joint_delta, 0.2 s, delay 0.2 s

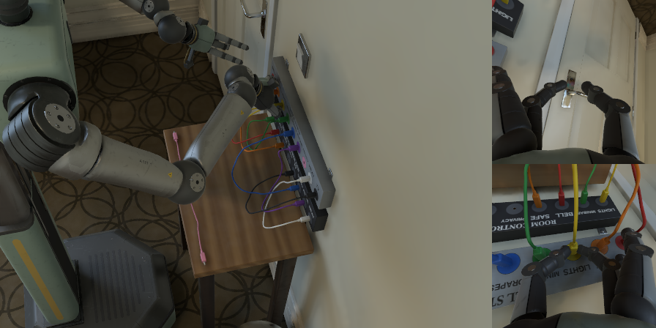R joints 44 4 -57 75 -34 -60 -1, 655 106 231, 55 22 -80, -14 97 17, 7, tips 0 -14 144, 23 78 145, 0 11 146, -23 77 145. L joints 20 60 -47 121 -23 -77 29, 541 352 267, 65 36 -67, -58 81 -13, 22, tips 0 21 145, 23 -100 131, 0 -19 147, -23 -100 132. Torso joints 914. Base. Camera 241 -971 1551, 17 55 -82, 97 -24 4

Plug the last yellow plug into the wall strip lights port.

R499501500503499498501505t500496500i500500500m500503500r500500500 L500501499501501500500501t500500500i500497497m500500500r500496496 B500500500
